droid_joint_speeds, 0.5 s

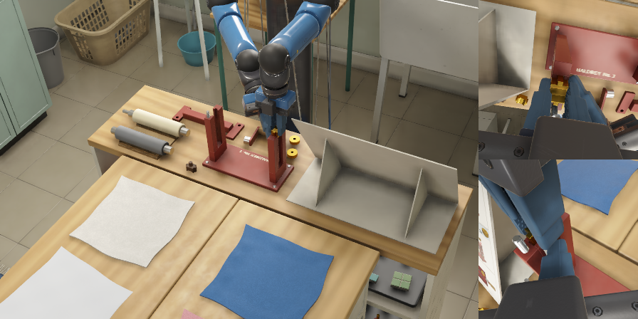R joints -23 7 85 1 -31 -1, 626 15 152, 80 34 -50, 39 -92 0, 0. L joints -18 41 58 0 -99 -4, 638 34 189, 0 0 -100, -38 -92 0, 19. Torso joints 844. Base. Camera 1963 204 1342, -71 -15 -69, -14 99 -7

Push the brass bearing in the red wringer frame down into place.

[0.00, 0.00, 0.00, 0.00, 0.00, 0.00, 1.00, 0.00, 0.00, 0.00, 0.00, 0.00, 0.00, 0.67, 0.000, 0.000, 0.000, 0.000]
